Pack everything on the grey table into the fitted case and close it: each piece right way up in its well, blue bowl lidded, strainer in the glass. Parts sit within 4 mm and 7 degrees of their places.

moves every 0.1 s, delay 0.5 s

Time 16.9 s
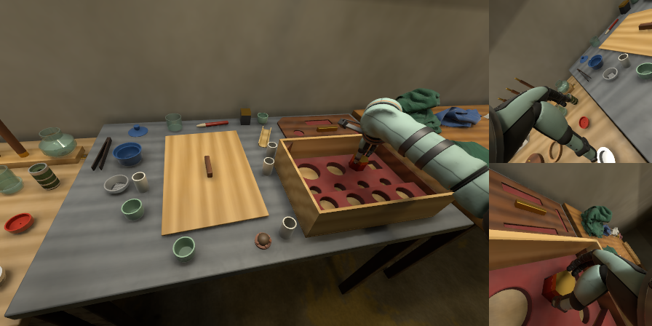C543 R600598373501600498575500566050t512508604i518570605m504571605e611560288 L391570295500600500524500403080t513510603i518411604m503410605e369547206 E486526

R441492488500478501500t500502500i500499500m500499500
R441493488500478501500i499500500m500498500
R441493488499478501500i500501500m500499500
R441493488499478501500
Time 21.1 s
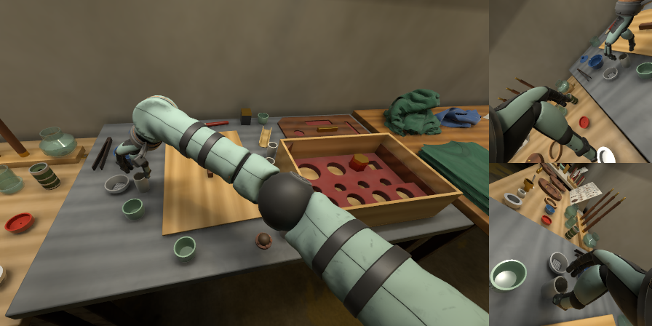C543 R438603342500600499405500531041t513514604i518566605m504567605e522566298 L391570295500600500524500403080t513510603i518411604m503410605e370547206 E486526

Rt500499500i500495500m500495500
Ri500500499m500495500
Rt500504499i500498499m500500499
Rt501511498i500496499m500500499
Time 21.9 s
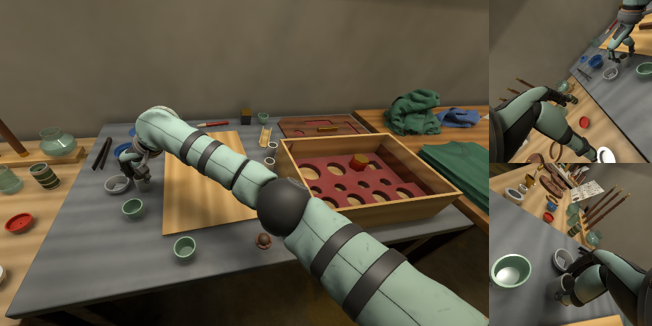C543 R438605342500600500405500531029t513516605i518558605m504557605e522568298 L391570295500600500524500403080t513510603i518411604m503410605e370547206 E486526

R517477498t501509498i499493498m500497499
R530477499
R543480499t501511498i500492498m500497499
R553482500500500500500t501512497m500496499
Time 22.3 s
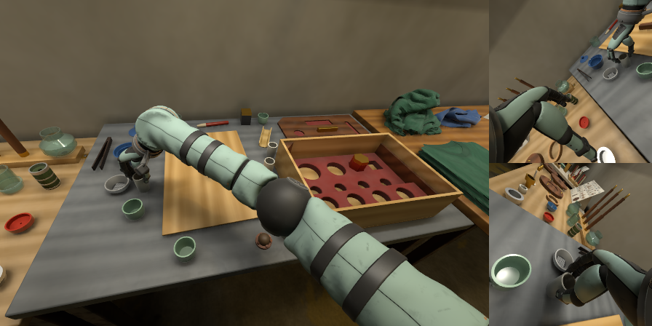C543 R438604342500600499405500531026t513520604i518558605m504558605e523567298 L391570295500600500524500403080t513510603i518411604m503410605e370547206 E486526

R558484500t501514497i500491498
R559484499
R559483499
R559483500t502513497i499490497
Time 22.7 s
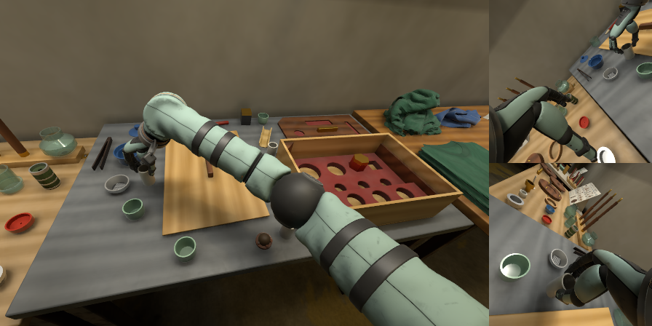C543 R447595342500600500405500531026t513519604i518557605m503558605e536569303 L391570295500600500524500403080t513510603i518411604m503410605e370547206 E486526

R558484500
R559484500
R559484500
R559483500
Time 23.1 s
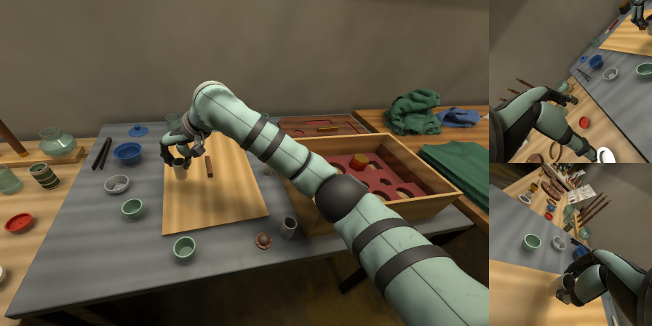C543 R472589342499600501405499532025t512520604i518557605m503558605e559572307 L391570295500600500524500403080t513510603i518411604m503410605e370547206 E486526

R559483500
R559484500e537491484
R558484500e534492483
R559486500e533490481
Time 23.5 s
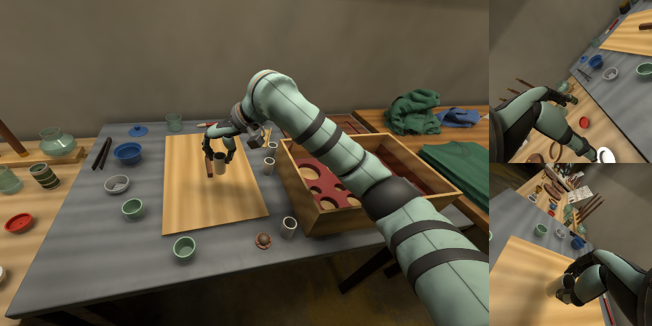C543 R497582343499600501405499532025t513520604i518557605m503558605e580570304 L391570295500600500524500403080t513510603i518411604m503410605e370547206 E486526

R558492500e531493479
R555500500e528497478
R548515500e523506479
R540529500e517515480
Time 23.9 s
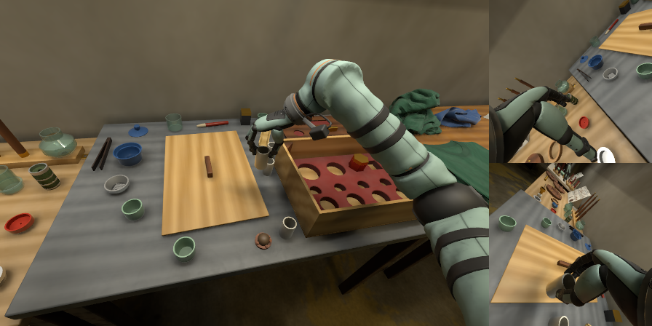C543 R523576343499600501405499531025t513520604i518557605m503558605e598566297 L391570295500600500524500403080t513510603i518411604m503410605e369548206 E486526

R530538500e511521482
R522541499e506523485
R513533499e502520491
R505522499t502509498i499493498m500497499e498515496
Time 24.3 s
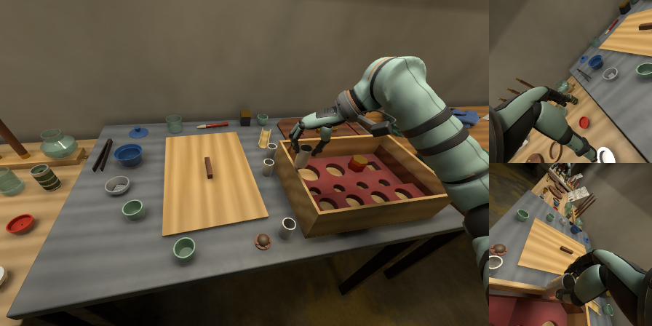C543 R549577344499600501405499531025t513520604i518557605m503558605e612565287 L391571295500600500524500403080t513510603i518411604m503410605e369548206 E486526

R501511499
Rt501509498
R500499498
hold
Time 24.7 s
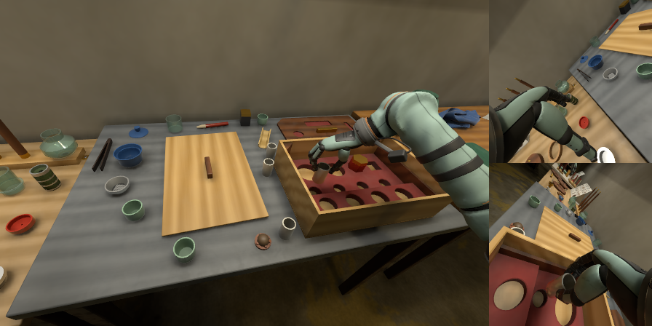C543 R559592344499600500405499531025t513520604i518557605m503558605e615575279 L391571295500600500524500403080t513510603i518411604m503410605e369548206 E486526

hold
hold
R499498499
R499498500
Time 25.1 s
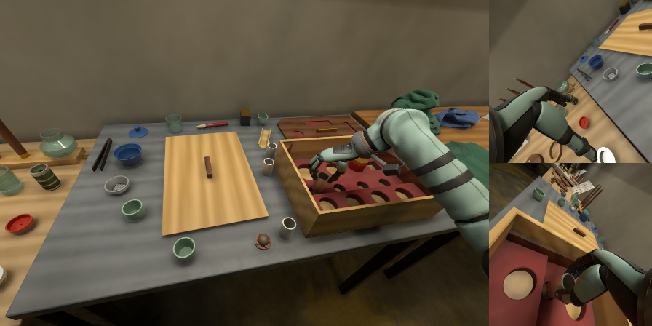C543 R559597344500600500405500532026t513519604i517557605m503558605e615577279 L391571295500600500524500403080t513510603i518411604m503410605e369548206 E486526

hold
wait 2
R500501499
R500505499
R500506499
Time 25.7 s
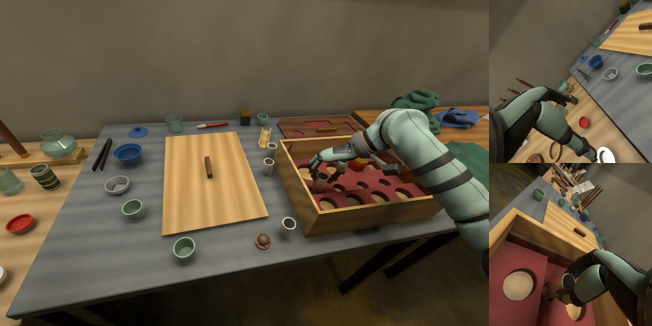C543 R559597344500600500405500532026t513519604i517557605m503558605e615577279 L391571295500600500524500403080t513510603i518411604m503410605e369548206 E486526

R500505499
R500507499
R500508499
R500508499
R500508499
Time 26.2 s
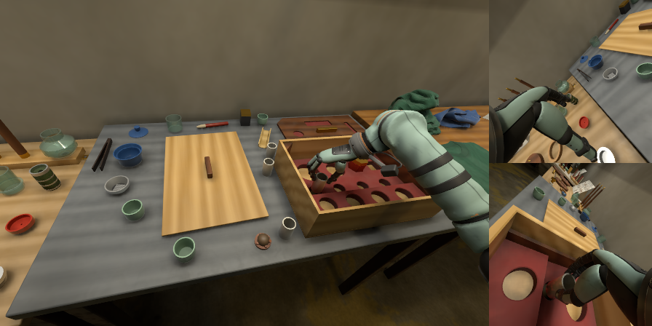C543 R559599344500600500405500531026t513519604i517557605m503558605e615578279 L391571295500600500524500403080t513510603i518411604m503410605e369548206 E486526

hold
R501500499
Rt499510498m501498499
R500499499
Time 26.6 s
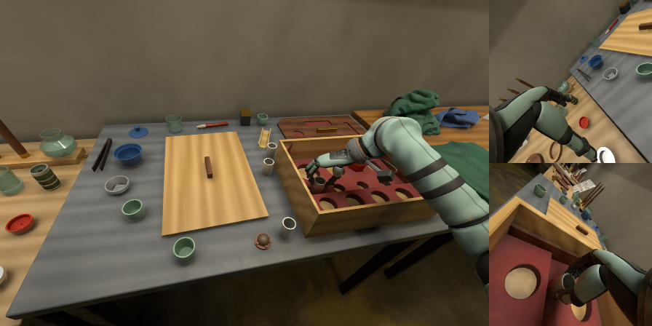C543 R559602344500600500405500532026t513519604i517557605m503558605e614580278 L391571295500600500524500403080t513510603i518411604m503410605e369548206 E486526

Rt500507499i500495499
Rt501502500i500498500m500499500
Rt501500500i500501500m499500500
Rt501499500i500501500m499501500
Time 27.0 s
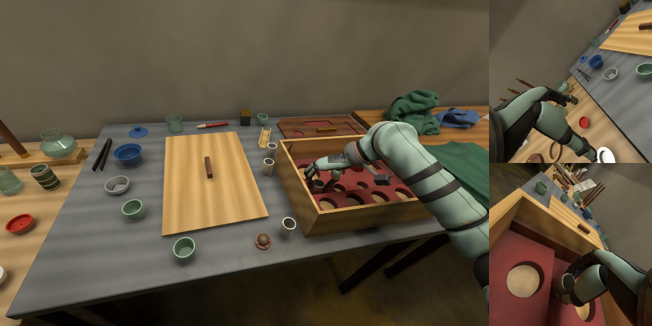C543 R559604344500600500405500532026t513519604i517557605m503558605e614581278 L391571295500600500524500403080t513510603i518411604m503410605e369548206 E486526

Rt501498500i500502500m500502500
Rt501498500i500503500m500503500
Rt500496500i500504500m500504500
Rt500497500i500504500m500504500
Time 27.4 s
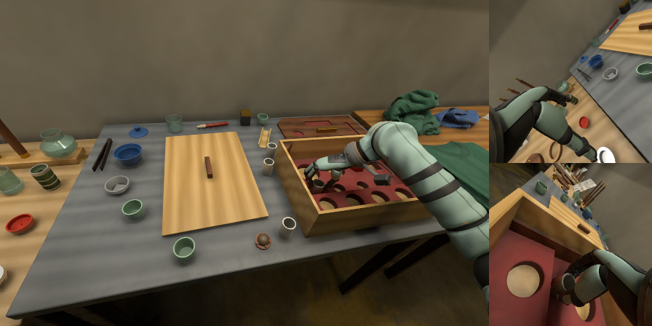C543 R559604344500600500405500532027t512518605i517557605m504558605e614581278 L391571295500600500524500403080t513510603i518411604m503410605e369548206 E486526

Ri500503500m500503500
Ri500502500
R500497499t500499500i500503500m500502500
R500489499m500502500
R500480499
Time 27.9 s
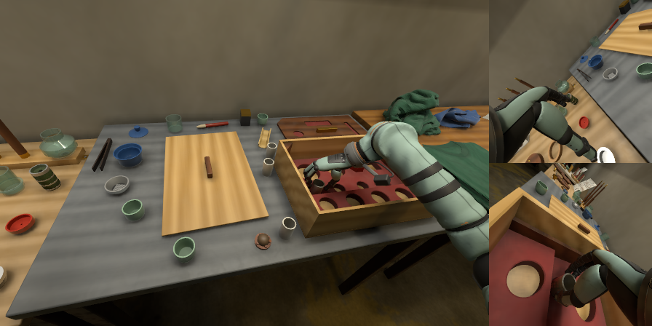C543 R559605344500600500405500532035t513515605i518562605m503562605e614581277 L391571295500600500524500403080t513510603i518411604m503410605e369548206 E486526

R501469499
R501461499
R500460499
R500463499
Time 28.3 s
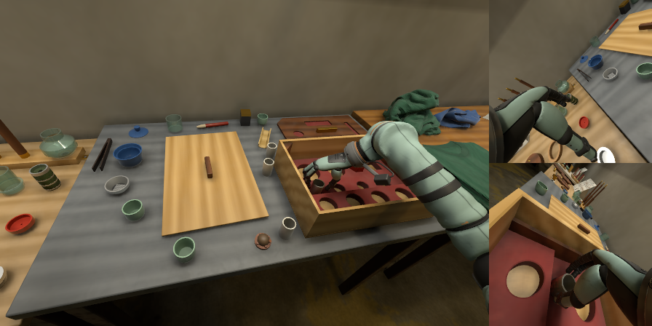C543 R559602344500600500405500532040t513513605i518566605m503566605e614580278 L391571295500600500524500403080t513510603i518411604m503410605e369548206 E486526

R500471499e497487508
R501481499
R501490500
hold
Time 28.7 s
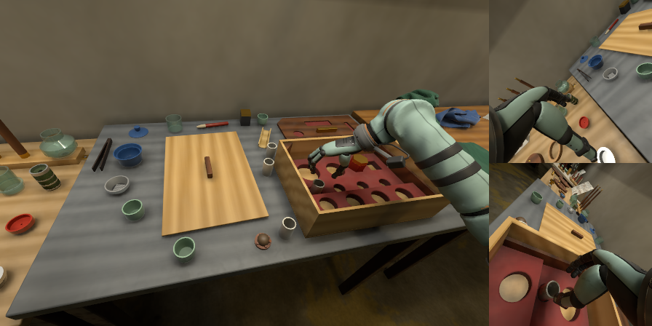C543 R559588344500600500405500531040t513513605i518566605m503566605e616570281 L391571295500600500524500403080t513510603i518411604m503410605e369548206 E486526

hold
hold
Re500496501
Re504487498
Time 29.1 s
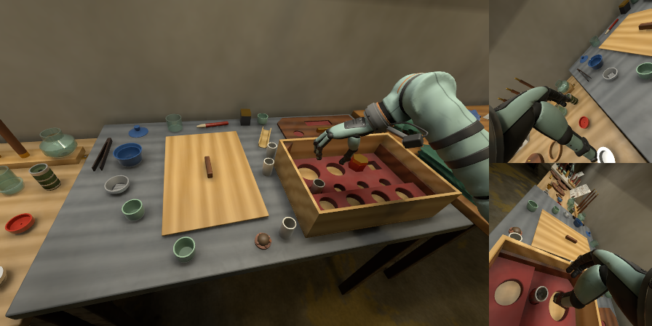C543 R559579344500600500405500531041t513513605i518566605m503566605e616565282 L391570295500600500524500403080t513510603i518411604m503410605e369548206 E486526

Re506481497
Re504485498
hold
hold
hold
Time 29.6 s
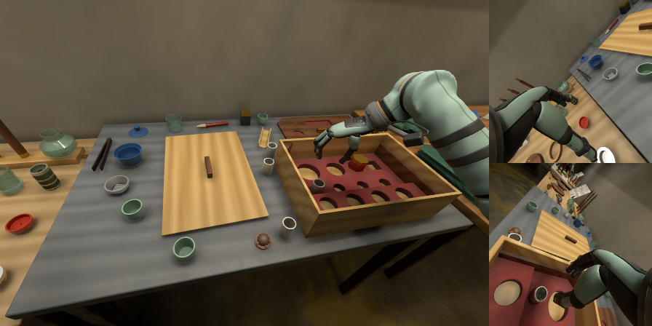C543 R559579344500600500405500531041t513513605i518566605m503566605e617562282 L391570295500600500524500403080t513510603i518411604m503410605e369548206 E486526

R489500496500501500500t500495500i500505500m500505500
R475502494t500491500i500509500m500509500
R462504492500502500500
R453505491
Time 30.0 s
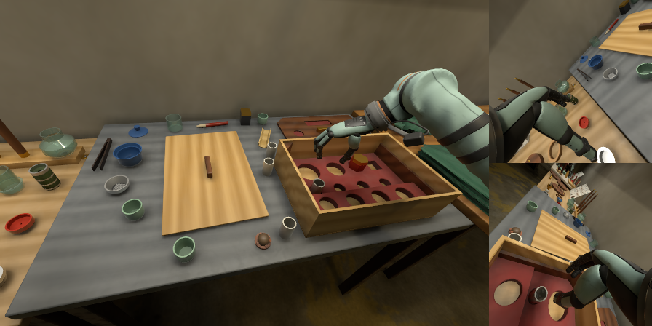C543 R559579344500600500405500532041t513513605i518566605m503566605e618558281 L391570295500600500524500403080t513510603i518411604m503410605e369548206 E486526

R447506490500502501500
R444507489500503501500t500499500
R444508488
R445508488501502501500
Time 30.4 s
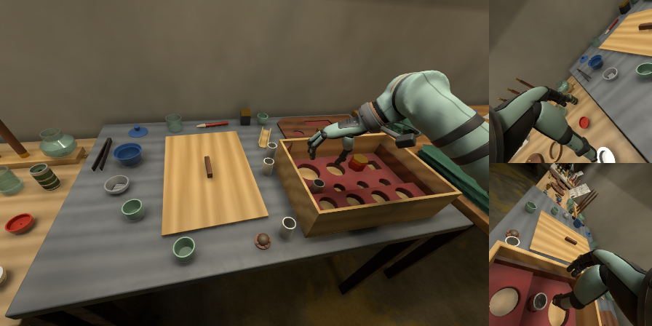C543 R552580343500600500406500533053t512507605i518573605m503572605e615560284 L391570295500600500524500403080t513510603i518411604m503410605e369548206 E486526

R444509489501503501500
R444509489500503501500e458514520
R444509489500502501500
R444509489501502501500
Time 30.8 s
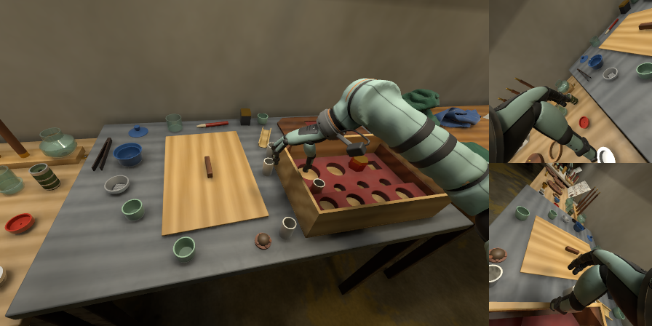C543 R528584339501600499407501536058t512504605i518575605m503575605e604564293 L391570295500600500524500403080t513510603i518411604m503410605e369548206 E486526

R445509488501503501500
R445509489
R445509489500502501500
R445509489500503501500
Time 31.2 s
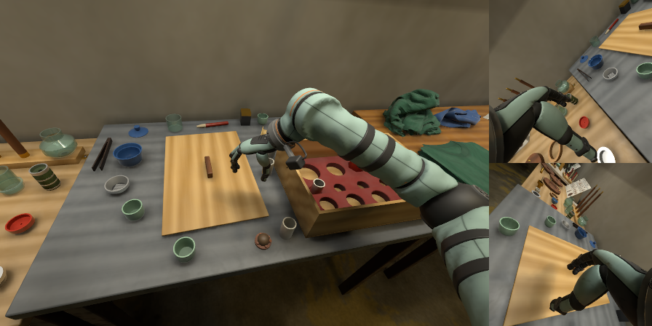C543 R503589334500600499408501540059t512504605i518575605m503575605e587568302 L391571295500600500524500403080t513510603i518411604m503410605e369548206 E486526

R445509489501503501500
R445509489501502501500
R449509489501502501500
R455509490501502501500
